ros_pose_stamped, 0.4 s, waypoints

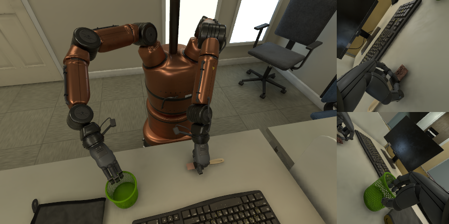R 667 -336 839, 31 16 -94, 83 43 35, 27, tips 13 19 105, 18 59 105, 3 59 105, -10 60 102. L 653 -47 751, -1 -1 -100, -100 2 1, 12, tips 14 -22 91, 15 -56 91, 5 -37 55, -9 -34 50. Camera 925 -224 1384, -67 14 -73, 19 98 1
right_pose: {position: {x: 0.6670, y: -0.3360, z: 0.8391}, orientation: {x: 0.513, y: 0.840, z: 0.153, w: 0.090}}
right_gripper: {position: 0.0270}
right_thumb: {thumb_x: 0.0128, thumb_y: 0.0195, thumb_z: 0.1045}
right_index: {index_x: 0.0176, index_y: 0.0593, index_z: 0.1054}
right_middle: {middle_x: 0.0035, middle_y: 0.0589, middle_z: 0.1051}
right_ring: {ring_x: -0.0104, ring_y: 0.0600, ring_z: 0.1024}
left_pose: {position: {x: 0.6531, y: -0.0471, z: 0.7506}, orientation: {x: 0.701, y: -0.713, z: 0.000, w: 0.005}}
left_gripper: {position: 0.0116}
left_thumb: {thumb_x: 0.0143, thumb_y: -0.0218, thumb_z: 0.0906}
left_index: {index_x: 0.0146, index_y: -0.0555, index_z: 0.0915}
left_middle: {middle_x: 0.0052, middle_y: -0.0365, middle_z: 0.0552}
left_ring: {ring_x: -0.0086, ring_y: -0.0342, ring_z: 0.0500}

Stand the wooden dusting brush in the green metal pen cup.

right_pose: {position: {x: 0.6668, y: -0.3359, z: 0.8393}, orientation: {x: 0.513, y: 0.841, z: 0.148, w: 0.091}}
right_gripper: {position: 0.0140}
right_thumb: {thumb_x: 0.0129, thumb_y: 0.0253, thumb_z: 0.1046}
right_index: {index_x: 0.0176, index_y: 0.0502, index_z: 0.1055}
right_middle: {middle_x: 0.0035, middle_y: 0.0512, middle_z: 0.1052}
right_ring: {ring_x: -0.0104, ring_y: 0.0511, ring_z: 0.1024}
left_pose: {position: {x: 0.6541, y: -0.0513, z: 0.7896}, orientation: {x: 0.705, y: -0.708, z: 0.037, w: 0.029}}
left_gripper: {position: 0.0000}
left_thumb: {thumb_x: 0.0145, thumb_y: -0.0244, thumb_z: 0.0893}
left_index: {index_x: 0.0156, index_y: -0.0511, index_z: 0.0898}
left_middle: {middle_x: 0.0052, middle_y: -0.0370, middle_z: 0.0543}
left_ring: {ring_x: -0.0087, ring_y: -0.0342, ring_z: 0.0499}
